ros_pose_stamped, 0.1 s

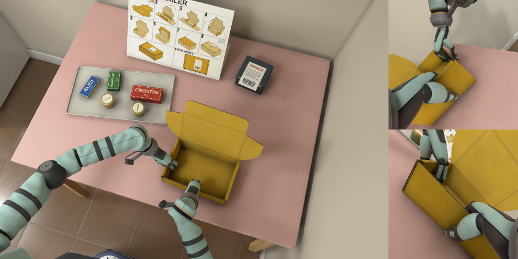R 549 -170 797, 6 1 -100, 100 1 6, 0, tips 12 33 104, 18 41 105, 3 43 104. L 596 -35 800, -1 -3 -100, -8 100 -3, 6, tips 13 -47 102, 18 -64 105, 3 -66 105. Base. Camera 297 -293 2080, 34 16 -93, 41 -91 0
right_pose: {position: {x: 0.5492, y: -0.1704, z: 0.7975}, orientation: {x: 0.705, y: 0.709, z: 0.023, w: 0.019}}
right_gripper: {position: 0.0000}
right_thumb: {thumb_x: 0.0124, thumb_y: 0.0329, thumb_z: 0.1044}
right_index: {index_x: 0.0176, index_y: 0.0414, index_z: 0.1052}
right_middle: {middle_x: 0.0031, middle_y: 0.0428, middle_z: 0.1042}
left_pose: {position: {x: 0.5958, y: -0.0349, z: 0.7996}, orientation: {x: 0.038, y: -0.999, z: 0.016, w: 0.004}}
left_gripper: {position: 0.0058}
left_thumb: {thumb_x: 0.0130, thumb_y: -0.0467, thumb_z: 0.1024}
left_index: {index_x: 0.0177, index_y: -0.0645, index_z: 0.1050}
left_middle: {middle_x: 0.0030, middle_y: -0.0657, middle_z: 0.1048}
base: {forward: 0.0000, left: 0.0000, turn_left: 0.000}

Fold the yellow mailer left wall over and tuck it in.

right_pose: {position: {x: 0.5490, y: -0.1721, z: 0.7889}, orientation: {x: 0.705, y: 0.708, z: 0.018, w: 0.018}}
right_thumb: {thumb_x: 0.0181, thumb_y: 0.0685, thumb_z: 0.0833}
right_index: {index_x: 0.0151, index_y: 0.0175, index_z: 0.0916}
right_middle: {middle_x: 0.0044, middle_y: 0.0316, middle_z: 0.0980}
left_pose: {position: {x: 0.5971, y: -0.0316, z: 0.7919}, orientation: {x: 0.038, y: -0.999, z: 0.026, w: 0.003}}
left_gripper: {position: 0.0000}
left_thumb: {thumb_x: 0.0162, thumb_y: -0.0738, thumb_z: 0.0849}
left_index: {index_x: 0.0171, index_y: -0.0445, index_z: 0.1001}
left_middle: {middle_x: 0.0032, middle_y: -0.0600, middle_z: 0.1036}
base: {forward: 0.0001, left: 0.0000, turn_left: 0.000}
